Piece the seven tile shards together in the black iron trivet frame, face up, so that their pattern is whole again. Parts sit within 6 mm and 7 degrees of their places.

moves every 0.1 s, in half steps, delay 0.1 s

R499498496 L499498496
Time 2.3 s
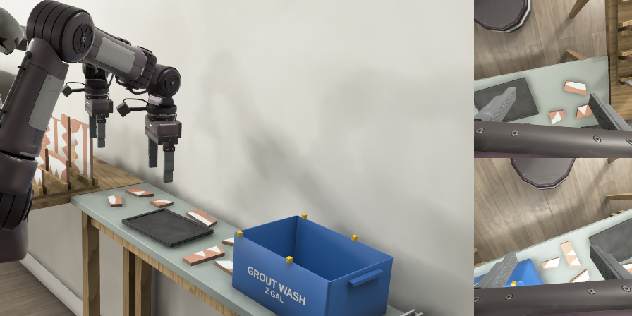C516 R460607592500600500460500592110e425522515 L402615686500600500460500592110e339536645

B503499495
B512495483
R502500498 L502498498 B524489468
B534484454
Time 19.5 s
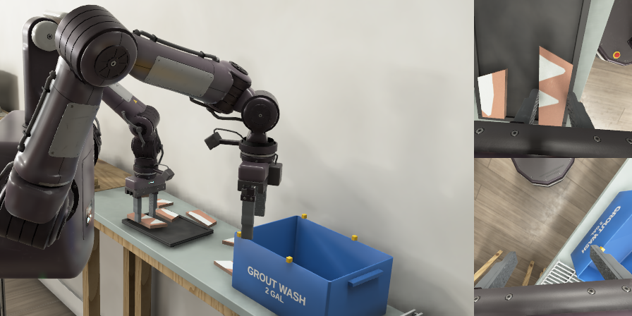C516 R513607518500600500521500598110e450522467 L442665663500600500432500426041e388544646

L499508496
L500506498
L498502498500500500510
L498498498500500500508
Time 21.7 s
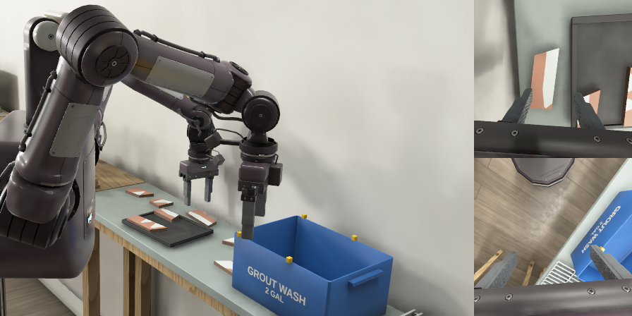C516 R513607518500600500521500598110e450522466 L479658685499600500420499441061e417553656

L502510502
L500502498
hold
hold
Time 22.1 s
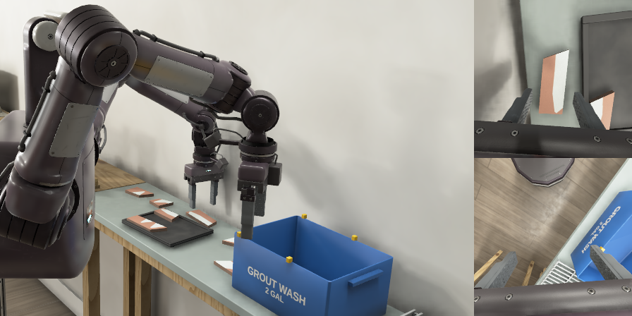C516 R512607518500600500521500598110e450522466 L482660686500600500417500443061e420555656

L500510498
L500524498
L498534498
L498536498500500500500
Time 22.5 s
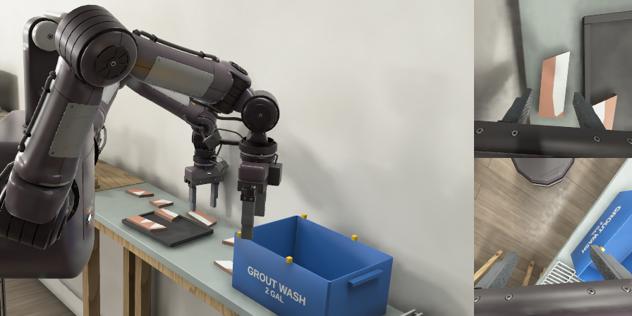C516 R513607518500600500521500598110e450522466 L482663686500600500417500444061e421556657

L495528497
L497516497
hold
L498500498
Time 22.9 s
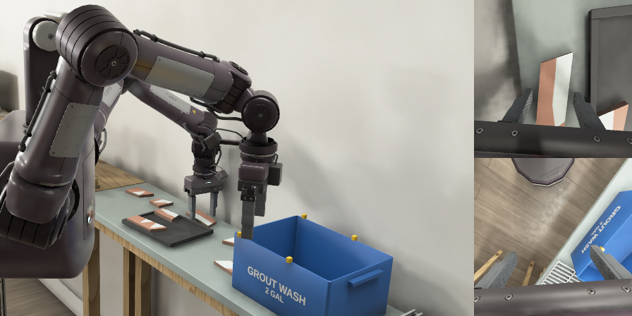C516 R513607518500600500521500598110e450522466 L482670686500600500417500444061e423559658

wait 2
L498496498500500500460
L497496497500500500460
L497498497500500500460
L498498498
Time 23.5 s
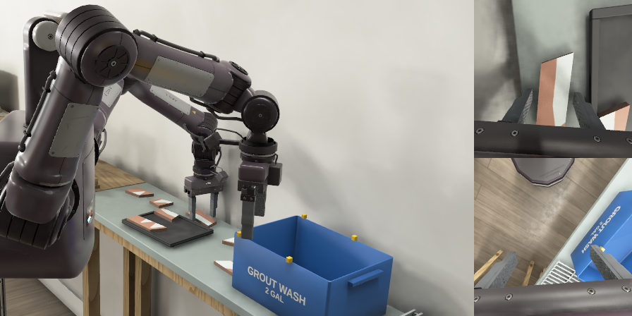C516 R513607518500600500521500598110e450522466 L482670686500600500417500444061e423559658

hold
L498496498502500500460
L498496498502500500490
L498490498500500500490
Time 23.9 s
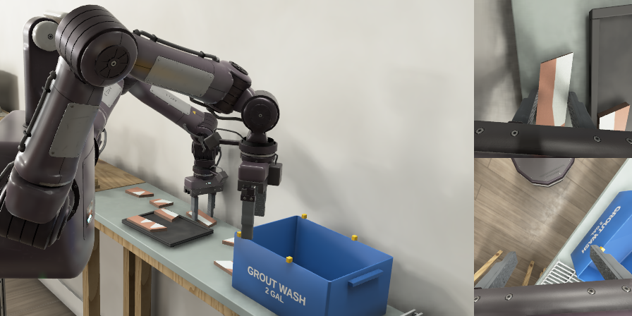C516 R513607518500600500521500598110e450522466 L482670686500600500417500444044e423559658

L497484497500500500490
L497480497
L500478498
L500478498
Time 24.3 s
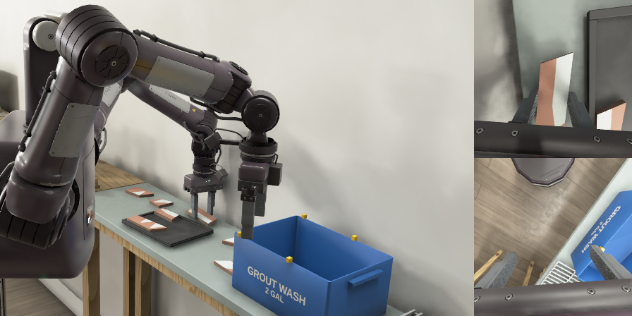C516 R513607518500600500521500598110e450522466 L482668686500600500417500444044e422558658

L497478497
L496480493
L494480491
L493482489
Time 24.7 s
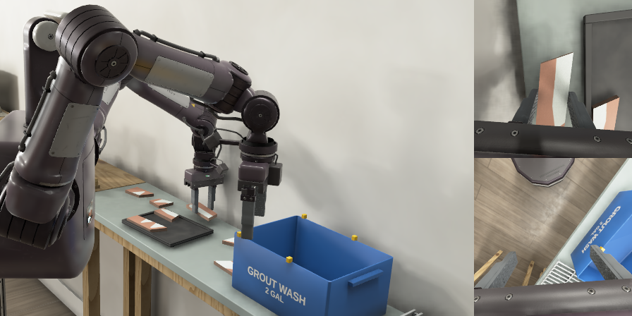C516 R513607518500600500521500598110e450522466 L482664686500600500417500444044e421556657

L493484487
L493486485
L492488483500496500500
L492488483500484500500
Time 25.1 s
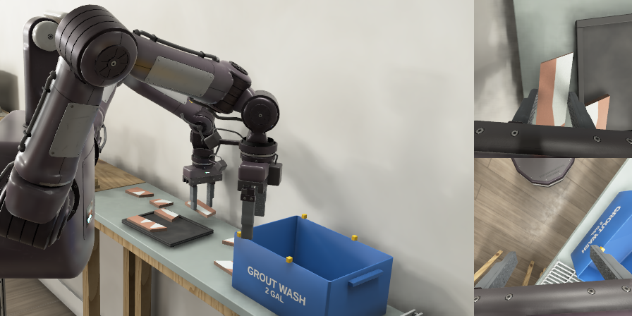C516 R513607518500600500521500598110e450522466 L481661683500600500417500444044e419554656

L492490481500472500500
L492492481500454500500
L490494484500434500500
L490496482500416500500
